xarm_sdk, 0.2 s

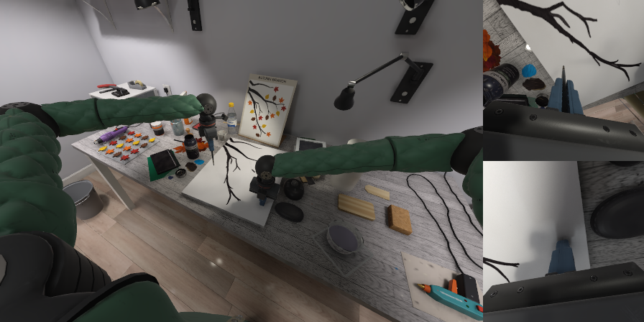R 576 103 789, 0 0 -100, -6 -100 0, 0. L 695 399 923, 0 1 -100, -73 -69 0, 7. Base. Head 21 41. Camera 141 35 1405, 70 27 -66, 35 -93 0
right.set_servo_cartesian([576.1, 102.6, 789.3, -179.8, 0.0, -3.5])
right.set_gripper_position(0)
left.set_servo_cartesian([694.9, 398.9, 923.3, -179.9, 0.5, -46.7])
left.set_gripper_position(53)
base.move(0.0, 0.0, 0.0)
head.move(20.8, 40.7)

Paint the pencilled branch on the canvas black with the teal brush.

right.set_servo_cartesian([575.9, 102.5, 785.9, -179.9, 0.0, -3.4])
right.set_gripper_position(4)
left.set_servo_cartesian([719.4, 353.1, 922.2, -180.0, 0.5, -49.6])
left.set_gripper_position(0)
